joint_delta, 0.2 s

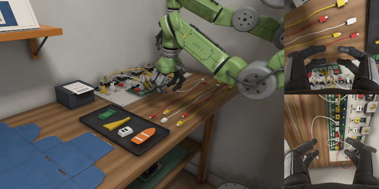R joints -19 10 88 18 58 -146 78, 554 -36 195, 7 0 -100, 100 -1 7, 74, tips 18 -45 146, 18 45 146, -18 44 145, -18 -45 146. L joints 2 -43 79 84 69 -149 -48, 406 181 88, 11 -12 -99, 34 94 -7, 26, tips 18 21 131, 18 -21 131, -18 -21 131, -18 21 130. Torso joints 649. Base. Camera -28 831 416, 60 -69 -41, -75 -66 1

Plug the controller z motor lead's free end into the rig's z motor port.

R508298592667487489490477t500512487i500487485m500487485r500513485 L499500500501499500500501t500501500i500500500m500500500r500500500 B500500500
